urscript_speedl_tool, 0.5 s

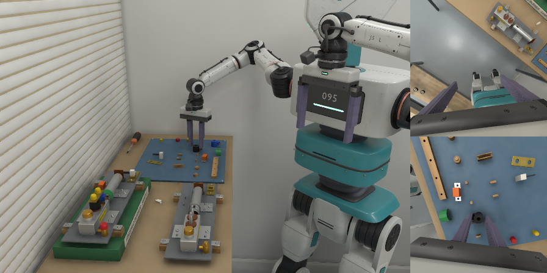R -42 632 1488, 0 100 0, -90 0 43, 39. L 303 340 891, 0 100 0, -65 0 76, 128. Base. Camera 664, 0 37 93, 100 0 0

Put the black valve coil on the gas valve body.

speedl(in_tool([0.010, -0.005, -0.032, 0.00, 0.00, 0.01]), a=5) # right
rq_move(255) # right
speedl(in_tool([0.000, 0.000, 0.000, 0.00, 0.00, 0.00]), a=5) # left
rq_move(0) # left
set_base([0.000, 0.000, 0.000])
